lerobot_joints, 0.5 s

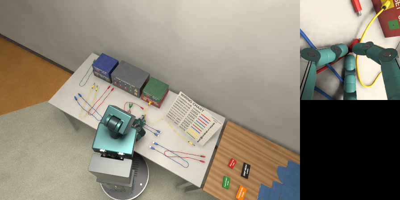R joints 35 -19 116 43 -80 24, 411 -101 818, 79 -25 -56, 1 -91 42, 10, tips 0 -13 152, 12 7 152, -11 6 152. Torso joints 680. Base. Camera -265 -141 2449, 47 0 -88, 15 -99 8
{"j1.pos": 35.4, "j2.pos": -19.2, "j3.pos": 116.1, "j4.pos": 42.6, "j5.pos": -80.1, "j6.pos": 23.7, "grip.pos": 7, "thumb_x.pos": 0.0, "thumb_y.pos": -12.9, "thumb_z.pos": 151.7, "index_x.pos": 12.1, "index_y.pos": 7.0, "index_z.pos": 152.2, "middle_x.pos": -11.2, "middle_y.pos": 6.5, "middle_z.pos": 152.3, "t1.pos": 679.9, "forward.pos": 0.0, "left.pos": 0.0, "turn_left.pos": 0.0}

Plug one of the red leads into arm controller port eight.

{"j1.pos": 35.4, "j2.pos": -19.1, "j3.pos": 115.6, "j4.pos": 42.5, "j5.pos": -79.9, "j6.pos": 23.4, "grip.pos": 0, "thumb_x.pos": 0.0, "thumb_y.pos": -8.3, "thumb_z.pos": 152.5, "index_x.pos": 5.0, "index_y.pos": 3.2, "index_z.pos": 152.3, "middle_x.pos": -9.8, "middle_y.pos": 5.3, "middle_z.pos": 151.9, "t1.pos": 679.8, "forward.pos": 0.0, "left.pos": 0.0, "turn_left.pos": 0.0}
